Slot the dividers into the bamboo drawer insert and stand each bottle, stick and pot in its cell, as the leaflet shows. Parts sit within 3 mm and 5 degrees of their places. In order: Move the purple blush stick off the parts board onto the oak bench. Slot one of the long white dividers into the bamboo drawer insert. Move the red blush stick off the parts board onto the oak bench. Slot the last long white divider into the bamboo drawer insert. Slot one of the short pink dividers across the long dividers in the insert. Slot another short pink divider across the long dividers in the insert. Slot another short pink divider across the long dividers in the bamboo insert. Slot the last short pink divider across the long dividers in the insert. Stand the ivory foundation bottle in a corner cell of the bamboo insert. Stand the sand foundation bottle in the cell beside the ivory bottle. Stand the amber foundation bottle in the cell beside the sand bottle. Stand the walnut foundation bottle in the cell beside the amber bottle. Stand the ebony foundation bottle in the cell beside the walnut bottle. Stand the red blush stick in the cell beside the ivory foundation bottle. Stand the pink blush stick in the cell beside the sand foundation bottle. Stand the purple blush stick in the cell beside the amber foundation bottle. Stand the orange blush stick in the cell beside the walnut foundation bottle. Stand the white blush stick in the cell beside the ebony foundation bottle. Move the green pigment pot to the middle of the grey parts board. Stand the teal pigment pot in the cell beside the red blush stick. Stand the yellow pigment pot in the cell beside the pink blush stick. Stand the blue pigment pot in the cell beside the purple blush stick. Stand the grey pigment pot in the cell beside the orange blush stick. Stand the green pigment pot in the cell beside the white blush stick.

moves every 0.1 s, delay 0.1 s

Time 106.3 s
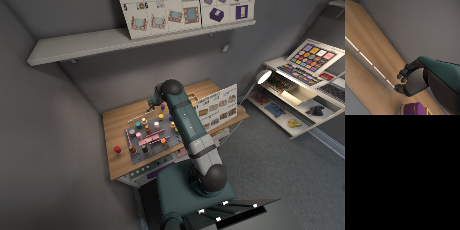C553 R453696419504599511444493582014t515532624i524562626m506561625e496579340 E486553

hold
hold
Rt514498500i496483493m499484491
hold
Rt513498500i498486494m499484491
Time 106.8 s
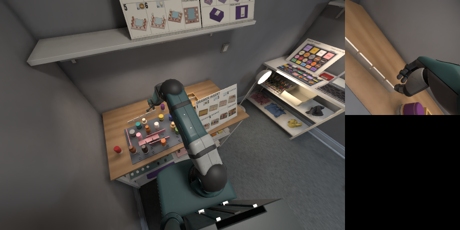C553 R453695419505599511444494582010t518532624i523557624m506557624e497579340 E486553

Rt511499499m500486489
Rt510499499i500498499m501487488
R500499500t509500499m501488487
Rt507500499m500490487
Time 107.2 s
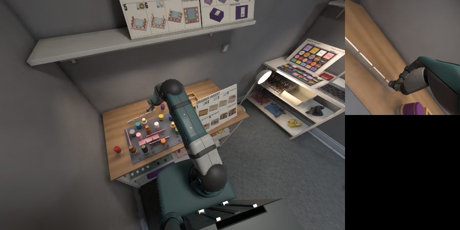C553 R453695419505599511444494582000t535530624i520544618m506536609e497579340 E486553

Rt507500499m500493489
Rt507500498m500496491
Rt507500498m500499493
Rt507500498m500500494
